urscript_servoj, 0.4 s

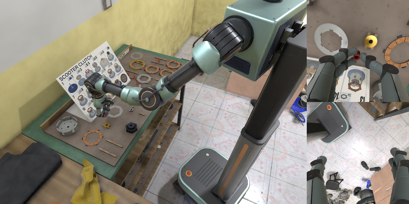R joints -21 20 136 20 -113 45, 286 -276 158, 0 0 -100, 87 -50 0, 126, tips 0 -75 146, 12 74 147, -12 74 147. L joints 26 30 57 30 -86 -80, 526 490 77, 3 -4 -100, -45 89 -5, 4, tips 0 12 146, 12 -9 147, -12 -9 146. Torso joints 891. Base. Camera -224 815 940, 52 -48 -71, -69 -73 -1
servoj([-0.3681, 0.3408, 2.3764, 0.3406, -1.9640, 0.7827]) # right
rq_move(0) # right
set_thumb([0.000, -0.075, 0.146]) # right
set_index([0.012, 0.074, 0.147]) # right
set_middle([-0.012, 0.074, 0.147]) # right
servoj([0.4602, 0.5296, 0.9903, 0.5206, -1.5018, -1.3885]) # left
rq_move(246) # left
set_thumb([0.000, 0.012, 0.146]) # left
set_index([0.012, -0.009, 0.147]) # left
set_middle([-0.012, -0.009, 0.146]) # left
set_torso([0.891])
set_base([0.000, 0.000, 0.0000])

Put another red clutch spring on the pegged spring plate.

servoj([-0.3669, 0.3412, 2.3750, 0.3412, -1.9638, 0.7826]) # right
servoj([0.3290, 0.4625, 1.3324, 0.4946, -1.6702, -1.2765]) # left
rq_move(255) # left
set_thumb([0.000, 0.009, 0.144]) # left
set_index([0.012, -0.006, 0.145]) # left
set_middle([-0.012, -0.007, 0.145]) # left
